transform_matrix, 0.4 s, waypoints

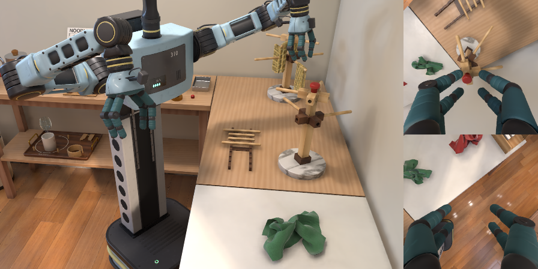R 452 -372 431, 37 -13 -92, 1 -99 14, 66, tips 19 -41 131, 19 41 131, -19 41 131, -19 -41 131. L 457 327 432, 20 5 -98, -13 99 2, 26, tips 18 21 131, 19 -21 131, -19 -21 131, -19 21 131. Base. Camera 1120 -798 897, -61 59 -53, 70 72 0
right matrix: 0.930 0.007 0.369 0.452 0.057 -0.990 -0.126 -0.372 0.364 0.138 -0.921 0.431; gripper: 0.066; thumb: 0.019 -0.041 0.131; index: 0.019 0.041 0.131; middle: -0.019 0.041 0.131; ring: -0.019 -0.041 0.131
left matrix: -0.971 -0.129 0.201 0.457 -0.122 0.991 0.045 0.327 -0.206 0.019 -0.978 0.432; gripper: 0.026; thumb: 0.018 0.021 0.131; index: 0.019 -0.021 0.131; middle: -0.019 -0.021 0.131; ring: -0.019 0.021 0.131
base: 0.000 0.000 0.000

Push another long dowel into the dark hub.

right matrix: 0.929 0.007 0.369 0.453 0.057 -0.990 -0.126 -0.373 0.364 0.138 -0.921 0.431; index: 0.019 0.042 0.131
left matrix: -0.971 -0.130 0.201 0.458 -0.123 0.991 0.045 0.326 -0.206 0.019 -0.978 0.431; gripper: 0.027; thumb: 0.018 0.022 0.131; index: 0.019 -0.022 0.131
base: -0.003 0.001 0.019
